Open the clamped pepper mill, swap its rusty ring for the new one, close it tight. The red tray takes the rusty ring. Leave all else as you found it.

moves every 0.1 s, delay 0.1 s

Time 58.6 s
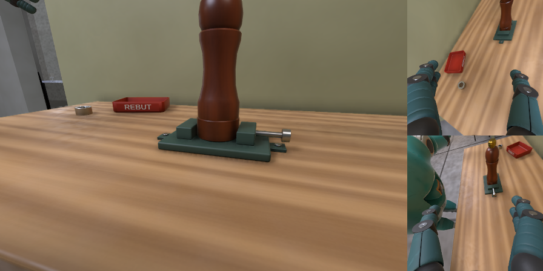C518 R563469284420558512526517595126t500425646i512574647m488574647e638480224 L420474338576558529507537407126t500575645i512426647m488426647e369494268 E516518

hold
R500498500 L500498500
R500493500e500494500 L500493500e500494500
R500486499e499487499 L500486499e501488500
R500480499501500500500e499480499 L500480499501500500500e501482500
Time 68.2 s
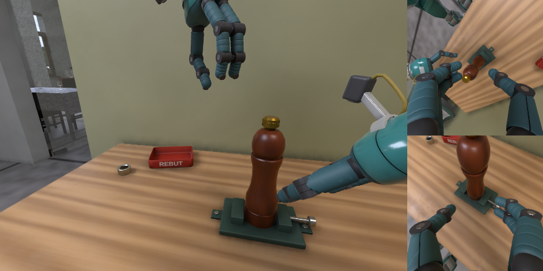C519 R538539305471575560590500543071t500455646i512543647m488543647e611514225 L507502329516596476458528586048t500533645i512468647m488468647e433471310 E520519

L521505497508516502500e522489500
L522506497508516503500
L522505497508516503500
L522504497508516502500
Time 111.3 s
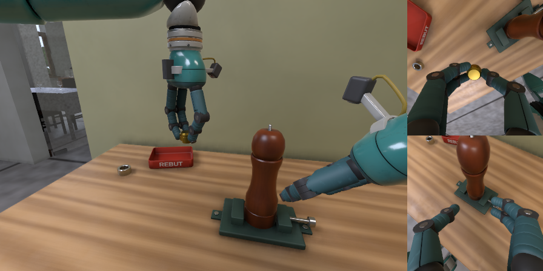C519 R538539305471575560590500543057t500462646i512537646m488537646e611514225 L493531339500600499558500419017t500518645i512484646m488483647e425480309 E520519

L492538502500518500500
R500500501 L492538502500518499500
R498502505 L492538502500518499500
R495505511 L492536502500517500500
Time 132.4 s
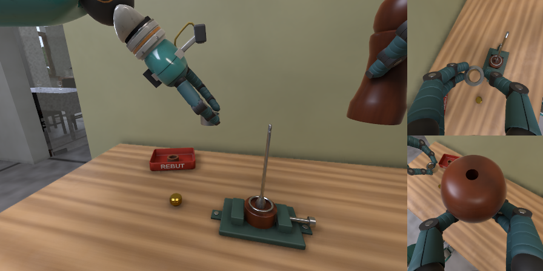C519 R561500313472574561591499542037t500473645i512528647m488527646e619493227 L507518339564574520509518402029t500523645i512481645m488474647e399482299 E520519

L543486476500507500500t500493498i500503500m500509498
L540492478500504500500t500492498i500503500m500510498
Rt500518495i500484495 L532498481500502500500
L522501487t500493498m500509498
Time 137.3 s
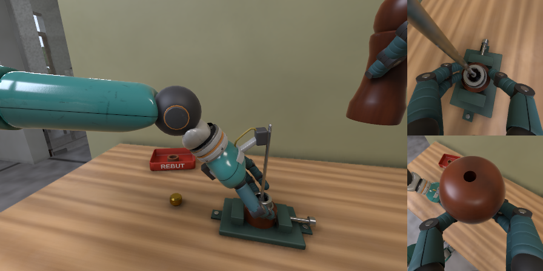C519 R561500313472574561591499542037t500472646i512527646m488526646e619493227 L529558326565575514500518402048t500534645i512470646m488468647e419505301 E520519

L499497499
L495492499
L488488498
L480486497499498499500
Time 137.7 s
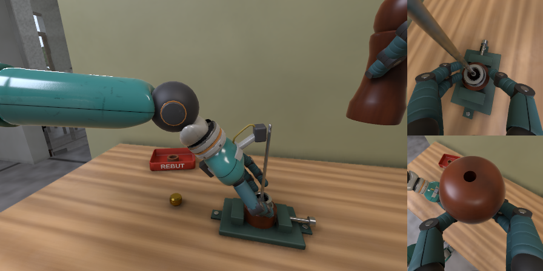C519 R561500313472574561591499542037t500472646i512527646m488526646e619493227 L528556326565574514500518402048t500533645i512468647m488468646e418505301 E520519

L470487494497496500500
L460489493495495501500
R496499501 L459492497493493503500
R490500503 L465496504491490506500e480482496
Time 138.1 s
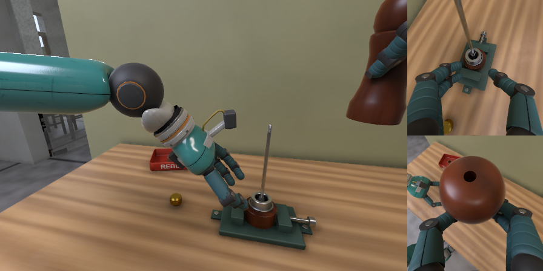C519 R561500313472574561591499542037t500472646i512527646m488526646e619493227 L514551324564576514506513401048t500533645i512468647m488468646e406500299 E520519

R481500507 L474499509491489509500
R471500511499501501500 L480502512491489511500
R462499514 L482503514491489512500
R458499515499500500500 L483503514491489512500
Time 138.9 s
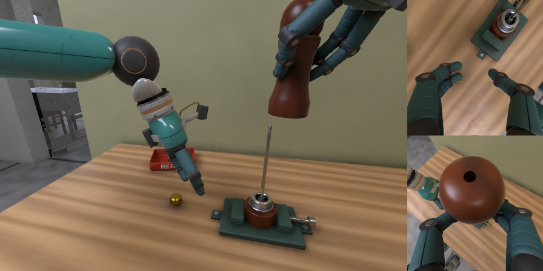C519 R533500323472575560591500542037t500472646i512527646m488526646e603492247 L495552334534594508539494408048t500533645i512468647m488468646e406491301 E520519

R491520503 L489504509494486511500
R497525500e501512495 L491505508495486510500
R499527499 L491505508496485510500
R501531499 L492505507496485510500
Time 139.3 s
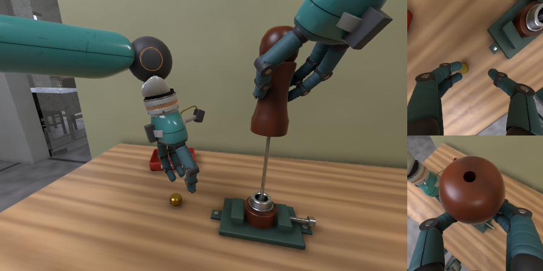C519 R529509325472575560591500541037t500472646i512527646m488526646e599496249 L490554337518598504558493419048t500533645i512468647m488468646e411489304 E520519

R500533500 L492504507497486510500
R500533500 L493505506497487509500
R500529499 L495504505497489507500
R500522499 L497503503498493504500
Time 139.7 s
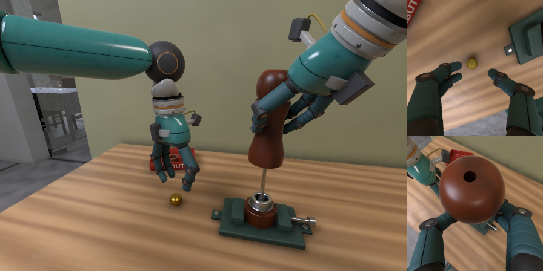C519 R529523325472575560591501541037t500472646i512527646m488526646e599504245 L486556340503600501574498433048t500533645i512468647m488468646e417489306 E520519

R500514500 L497501502499496503500
hold
hold
hold
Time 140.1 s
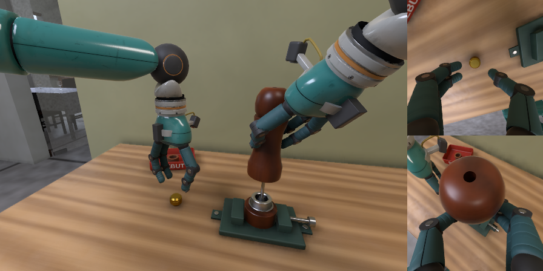C519 R529528325472575560591501541037t500472646i512527646m488526646e599508243 L485557341500600500578500437048t500533645i512468647m488468646e420490306 E520519

R500503499 L501506500t500499500i500501500
R501507499 L501512500t500495499i500505499m500504499
R500510500 L501516499t500497500i500504500m500503500e502505500
R500511500 L501517500t500496500i500503500m500503500
R500516500 L500515500t500491498i500507498m500507499
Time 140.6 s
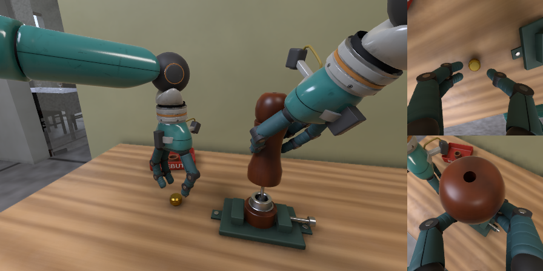C519 R530531325472575560591501541037t500472646i512527646m488526646e599510243 L486561341500600500578500437042t500530645i512471646m488471646e421491306 E520519

R500520499e500507495 L500513500t500498500i500502500m500501500
R499522499 L500511499t500494499i500506499m500506499
R500521500 L500509499t500504501i500498501m500499501
R500516500 L500505500
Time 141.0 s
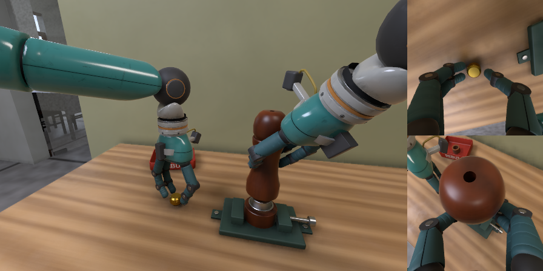C519 R529539325472575560591501541037t500472646i512527646m488526646e599513240 L486567341500600500578500437033t500525644i512475646m488474646e422494306 E520519

R500510500 Lt500504501
R500508499
R500508499 Lm500499500
hold
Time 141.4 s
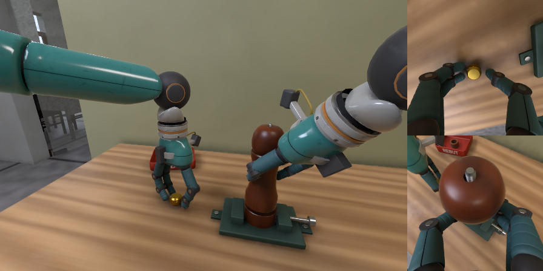C519 R529545325472575560591501541037t500472646i512527646m488526646e598516239 L486568341500600500578500437037t500528645i512474647m488474647e422495306 E520519

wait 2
R500501500t500510497i500493498m500493498 Lt500496500i500505500m500505500
Rt500499500i500499500m500499500
Rt500498500i500501500m500501500 Lt500496500i500505500m500505500
Rt500497500i500503500m500503500 Lt500496500i500505500m500505500
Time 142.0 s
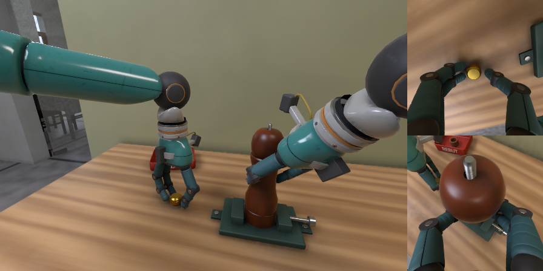C519 R529546325472575560591501541039t500472646i512528646m488527646e598517238 L486568341500600500578500437032t500525645i512477647m488476647e422495306 E520519

Rt500497500i500504500m500504500 Lt500496500i500505500m500505500
Rt500492500i500508500m500508500 Lt500496500i500505500m500505500
Rt500489500i500511500m500512500 Lt500496500i500505500m500505500
Lt500498500i500505500m500505500
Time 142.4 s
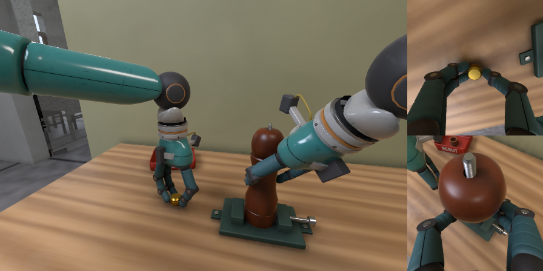C519 R529546324472575560591501541048t500467646i512532646m488531646e598517238 L486568341500600500578500437022t500521645i512482647m488482647e422495306 E520519

Lt500497499i500502499m500502499
Lt500491496i500506497m500506497
Lt500485494i500510496m500510496
Lt500484494i500512496m500511496
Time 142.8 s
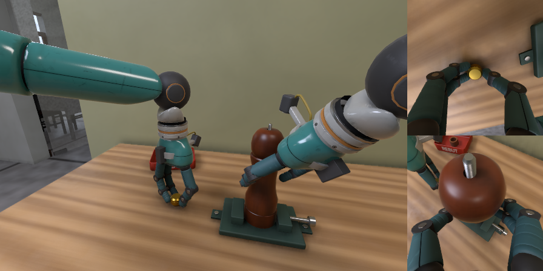C519 R529546325472575560591501541065t500458646i512541646m488541646e598517238 L486568341500600500578500437019t500520645i512484647m488483647e422495306 E520519

R501499497 L500496500i500512496m500512496
R504498493 L500490500
R508497486 L501481500
R511495478 L502473500500498500500
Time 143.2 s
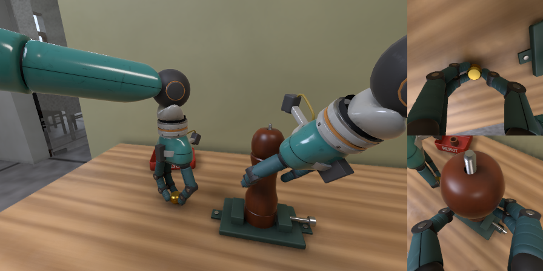C519 R530545323472575560591501541066t500458646i512541646m488541646e599517237 L486566341500600500578500437017t500518645i512484646m488484646e421494306 E520519

R516493473 L503464500500495500500
R520492474e523493478 L505456499500493500500
R526491476 L507450498500492500500
R533489479 L507447498500491500500e503473504
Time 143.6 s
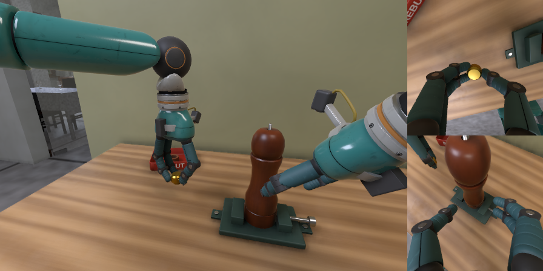C519 R537543313472575560591500541066t500458646i512541646m488541646e607516229 L487551340500600500581500442017t500518645i512484646m488484646e420487307 E520519

R539488482 L507447498500491500500e505472504
R543487484 L507446498500491500500e506473503
R542488486 L511449497500491501500e512476503
R537488489 L518452495500491501500e519477504
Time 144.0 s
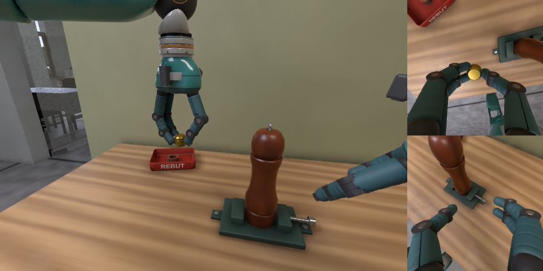C519 R553538304472575560591501541066t500458646i512541646m488541646e619509216 L490529339501600500588500453017t500518645i512484646m488484646e422476309 E520519

R529491491 L530463491500491500500e527482504
R519494494 L540478488500491500500
R511496497 L548490485500493500500
L551499484500494500500
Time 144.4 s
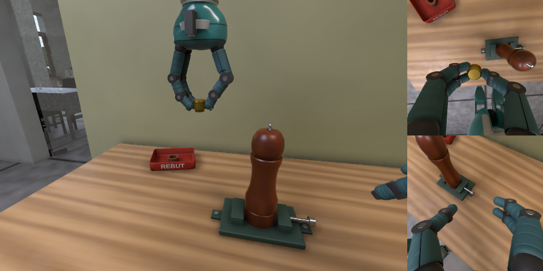C519 R565534300472575560591501541066t500458646i512541646m488541646e625502206 L502513335500600501594500466017t500518645i512484646m488484646e433468310 E520519

L549502484500495500500
L544502485500495500500
L535502488500496500500
L524502493
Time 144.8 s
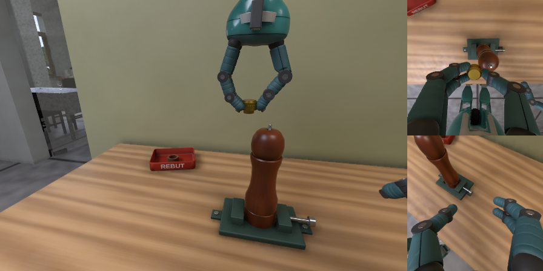C519 R566533300472575560591501541066t500458646i512541646m488541646e625501205 L523513329500600500596500473017t500518645i512484646m488484646e452468309 E520519

L513501496501499499500
hold
hold
hold
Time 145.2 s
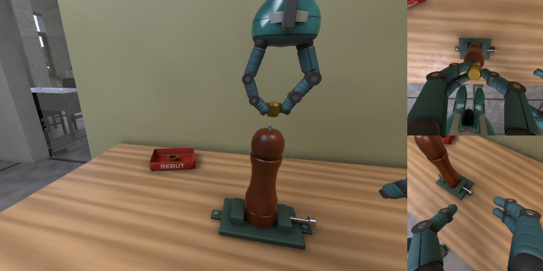C519 R566533300472575560591501541066t500458646i512541646m488541646e625501205 L530513326500600501597500476017t500518645i512484646m488484646e458468308 E520519

hold
L500501500499498500500
L500502500499495500500
L500503500500492500500
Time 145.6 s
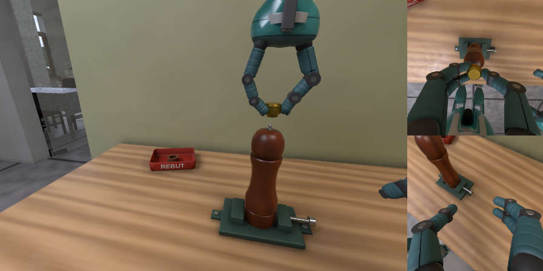C519 R566533300472575560591501541066t500458646i512541646m488541646e625501205 L530514326500600500597500478017t500518645i512484646m488484646e458469308 E520519

L500504501500491500500
L500504501500492500500e500498500
L500504500500494500500
L500504500500496500500
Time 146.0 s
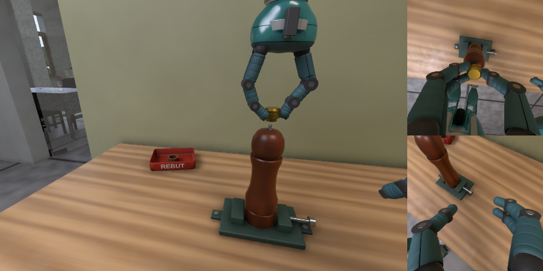C519 R566533300472575560591501541066t500458646i512541646m488541646e625501205 L530515327500600500599500490017t500518645i512484646m488484646e458469308 E520519

L500506500
L500506500
L500505500
L500504500
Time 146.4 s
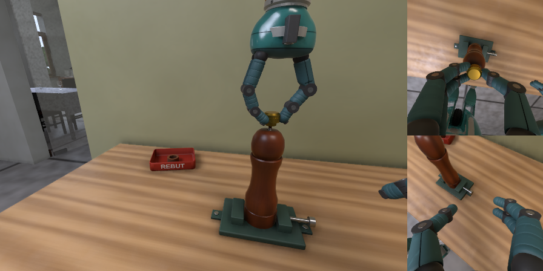C519 R566533300472575560591501541066t500458646i512541646m488541646e625501205 L530517327500600500600500492017t500518645i512484646m488484646e458470308 E520519

hold
hold
L500500500500523500500
L500501500500546500500
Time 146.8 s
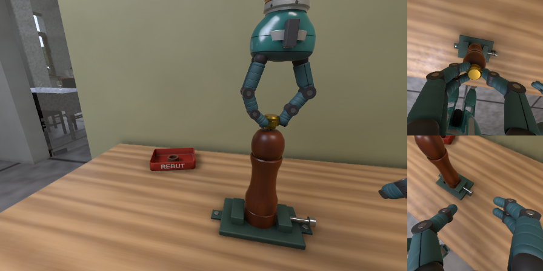C519 R566533300472575560591501541066t500458646i512541646m488541646e625501205 L530518326500600500599500489017t500518645i512484646m488484646e458471308 E520519

L500501500500556500500
L500501499500556499500
L500501499499556499500e498498501
L500501500499556500500
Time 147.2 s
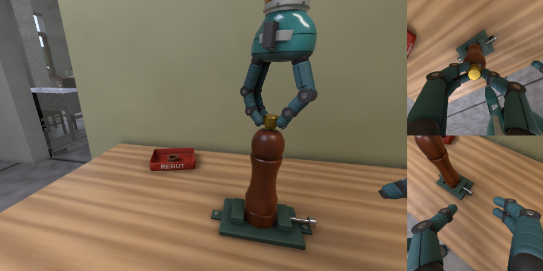C519 R566533300472575560591501541066t500458646i512541646m488541646e625501205 L529518326500600500560500420017t500518645i512484646m488484646e458471308 E520519

L500501500500556500500
L500500500500557500500
L499501500499557500500
L499501500499557500500
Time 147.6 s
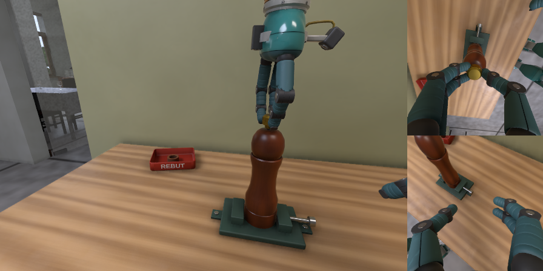C519 R566533300472575560591501541066t500458646i512541646m488541646e625501205 L529518326500600501481501402017t500518645i512484646m488484646e458470308 E520519

L499501500499557500500e499497500
L499501500499556500500
L500501500499556500500
L500501500499556500500
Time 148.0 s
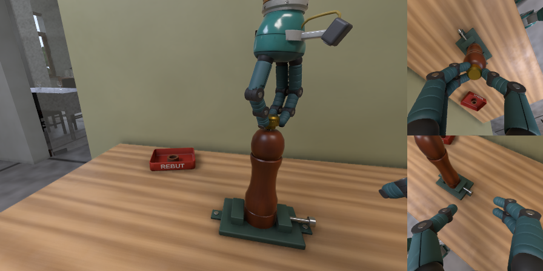C519 R566533300472575560591501541066t500458646i512541646m488541646e625501205 L529519326500600500415500448017t500518645i512484646m488484646e457470308 E520519

L499500501499556500500
L499501501500557500500
L500501501500557500500e500497500
L500500501500556500500
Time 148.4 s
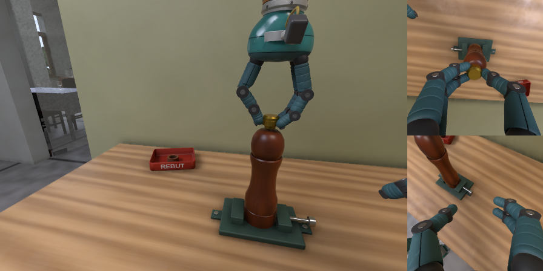C519 R566533300472575560591501541066t500458646i512541646m488541646e625501205 L529519327500600500404500528017t500518645i512484646m488484646e457471308 E520519

L500501501499556500500
L500501501500556500500
L500500501500556500500t500487495i500513495
L500500501500556500500
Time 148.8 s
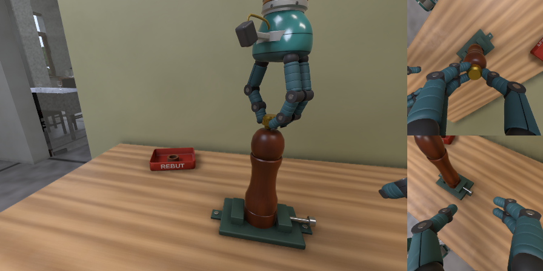C519 R566533300472575560591501541066t500458646i512541646m488541646e625501205 L529518327500600500456500590017t500518645i512484646m488484646e457470308 E520519

L500501501500556500500e501497500
L500501501500557500500
R500500500 L501501501500556500500
L501501501500556500500
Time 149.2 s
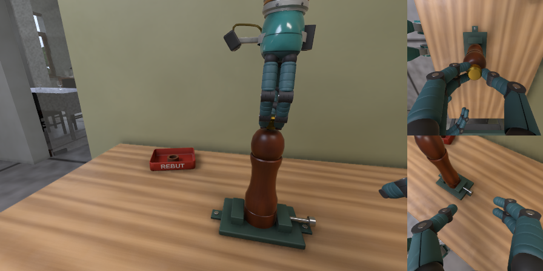C519 R566533300472575560591501541066t500458646i512541646m488541646e625501205 L529519327500600500537500593017t500518645i512484646m488484646e458470308 E520519

L501500500500557499500
L501500500500553499500e499498500
L500501501500533500500
hold
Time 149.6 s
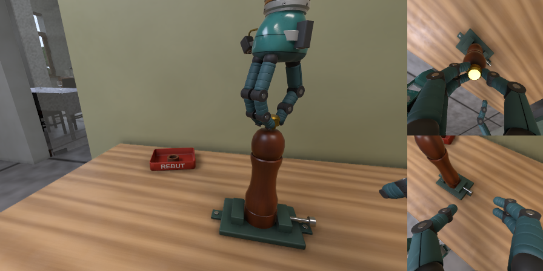C519 R566533300472575560591500541066t500458646i512541646m488541646e625501205 L530519327500600500591500541017t500518645i512484646m488484646e458470308 E520519

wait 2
Lt500490496i500509496m500509497
Lt500496499i500503499m500503499
Lt500501500i500499500m500499500
Lt500502500i500498500m500498500
Lt500503500i500497500m500497500
Lt500504500i500496500m500496500
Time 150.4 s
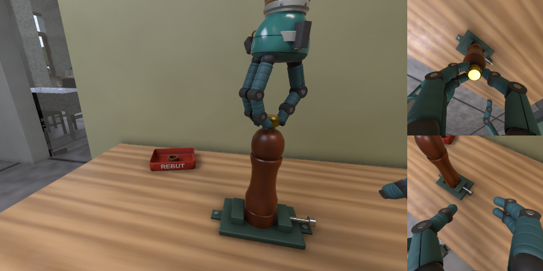C519 R566533300472575560591501541066t500458646i512541646m488541646e625501205 L530519327500600500593500537022t500520645i512482646m488482647e458470308 E520519

L501500500t500505500i500494500m500494500
Lt500503500
Lm500497500
hold
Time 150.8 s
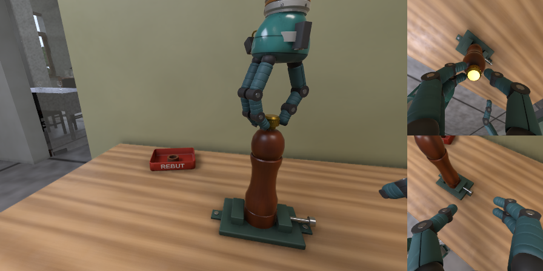C519 R566533300472575560591501541066t500458646i512541646m488541646e625501205 L530519327500600500593500537032t500525645i512476646m488476647e458470308 E520519

L500500500500497500500
L500500500500477500500
L499500500500456500500
L499500500500446500500
L499500501500444500500e499498500
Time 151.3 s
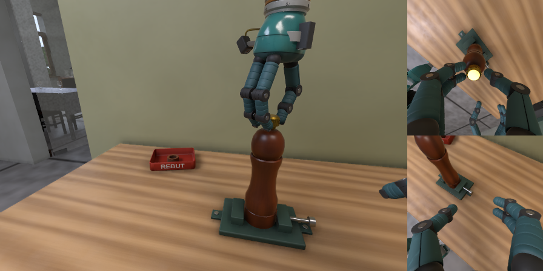C519 R566533300472575560591501541066t500458646i512541646m488541646e625501205 L530519327500600500576500565032t500525645i512476646m488476647e458470308 E520519

L499500500500444500500
L499499500501444501500
L499500500500444501500
L500500500500444500500
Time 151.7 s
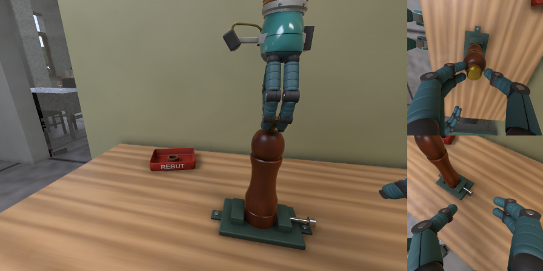C519 R566534300472575560591501541066t500458646i512541646m488541646e625501205 L529519327500600500503500600032t500525645i512476646m488476647e458470308 E520519

L499500500500443500500e498498501
L499500499501444501500
L499499500501444501500
L500499499500443500500
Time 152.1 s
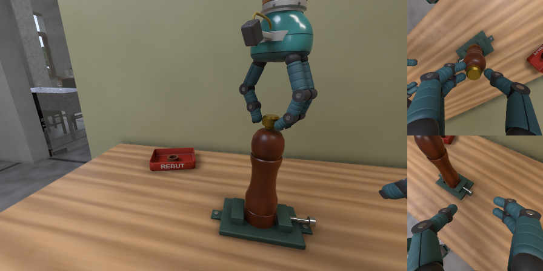C519 R566533300472575560591501541066t500458646i512541646m488541646e625501205 L529519327500600500428500570032t500525645i512476646m488476647e457470308 E520519

L500500499500443500500
L500500499500444500500e499498500
L500500499501444500500
L500500499501443500500
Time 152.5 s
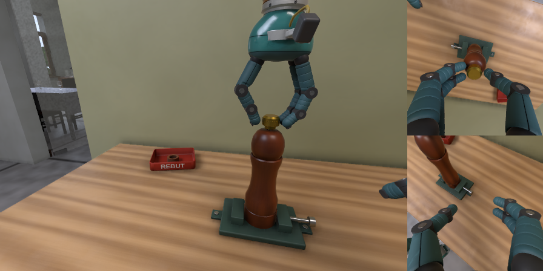C519 R566533300472575560591501541066t500458646i512541646m488541646e625501205 L529518326500600500400500494032t500525645i512476646m488476647e457470308 E520519

L501500499500443500500
L501500499500444500500e501499500
L500500500500444500500
L500500500500444500500
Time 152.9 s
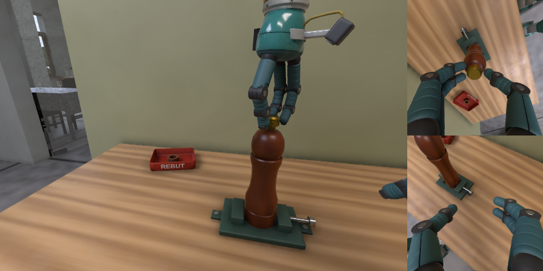C519 R566533300472575560591501541066t500458646i512541646m488541646e625501205 L529518326500600500438500422032t500525645i512476646m488476647e457470308 E520519

L501500500500444500500
L501500500500444501500e502498500
L501500500500443501500
L501499500501443500500
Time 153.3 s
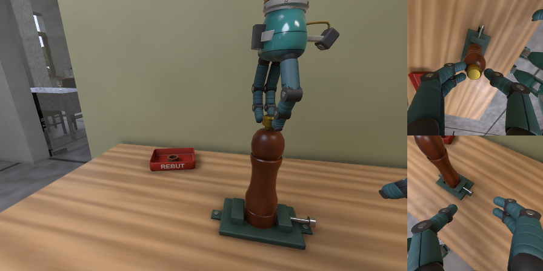C519 R566533300472575560591501541066t500458646i512541646m488541646e625501205 L529518326500600500516500401032t500525645i512476646m488476647e458470308 E520519

L501499501501444500500
L500500501500444500500
L500500500500444500500e501498499
L500500500500447501500
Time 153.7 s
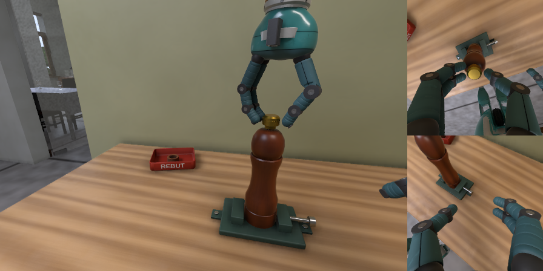C519 R566533300472575560591501541066t500458646i512541646m488541646e625501205 L530518326500600500584500445032t500525645i512476646m488476647e458471308 E520519

L500499501500467501500
L500502500500488500500
hold
hold
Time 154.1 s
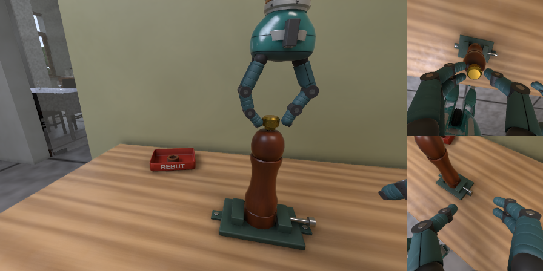C519 R566534300472575560591501541066t500458646i512541646m488541646e625501205 L530518327500600500600500493032t500525645i512476646m488476647e458471308 E520519

Lt500497500i500504500m500504500
Lt500496500m500505500
Li500504500m500505500
Lt500496500i500504500m500505500
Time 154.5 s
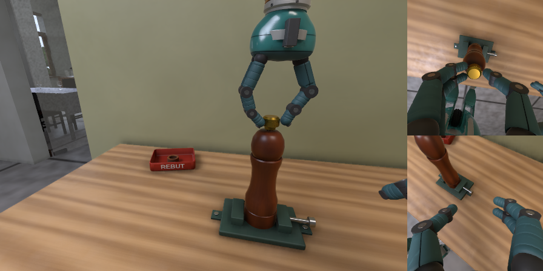C519 R566534300472575560591501541066t500458646i512541646m488541646e625501205 L530518326500600500600500493026t500522645i512479646m488479647e458471308 E520519

Lt500496500i500504500m500505500
Lt500496500i500504500m500505500
Lt500501500i500505500m500500499
Lt500493498i500505499m500506498
Lt500485494i500510496m500512495
L501500500t500484494i500510496m500513496
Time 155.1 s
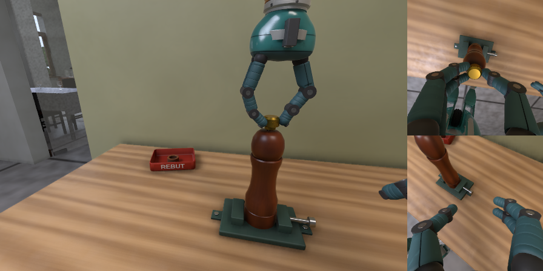C519 R566534300472575560591501541066t500458646i512541646m488541646e625501205 L530518326500600500600500493018t500519645i512483647m488483646e458471308 E520519

L501500500500504500500t500486494
L500499500500523500500t500486495i500511496
L500499500500544500500
L500500500500554500500m500513496
L500500500500555500500e499497501
